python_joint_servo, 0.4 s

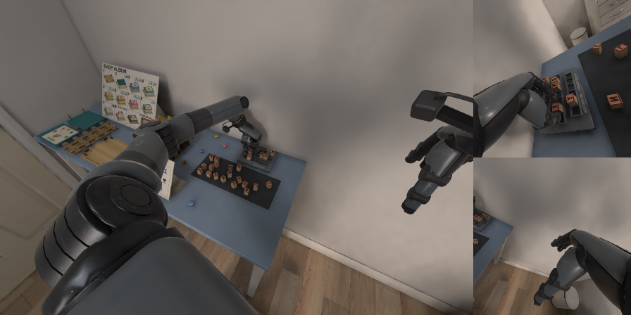R joints 94 67 -55 120 -99 94 -107, 441 -53 382, 0 0 -100, 100 0 0, 96, tips 17 -13 122, 29 106 123, 6 107 125, -18 107 121. L joints 41 59 -37 61 104 -65 -63, 627 405 42, -2 -1 -100, -54 84 0, 11, tips 17 -27 123, 25 -66 125, 6 -44 73, -13 -40 65. Torso joints 665. Camera 112 53 621, 53 45 -72, 65 -76 0
right.servo_j([1.636, 1.173, -0.964, 2.098, -1.729, 1.645, -1.868])
right.gripper.move(0.096)
right.move_thumb(0.017, -0.013, 0.122)
right.move_index(0.029, 0.106, 0.123)
right.move_middle(0.006, 0.107, 0.125)
right.move_ring(-0.018, 0.107, 0.121)
left.servo_j([0.711, 1.032, -0.654, 1.069, 1.815, -1.138, -1.108])
left.gripper.move(0.011)
left.move_thumb(0.017, -0.027, 0.123)
left.move_index(0.025, -0.066, 0.125)
left.move_middle(0.006, -0.044, 0.073)
left.move_ring(-0.013, -0.040, 0.065)
torso.move(0.665)

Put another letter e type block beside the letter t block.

left.servo_j([0.712, 1.050, -0.648, 1.094, 1.817, -1.147, -1.088])
left.move_thumb(0.017, -0.027, 0.124)
left.move_index(0.025, -0.065, 0.125)
left.move_middle(0.006, -0.043, 0.075)
left.move_ring(-0.013, -0.040, 0.066)
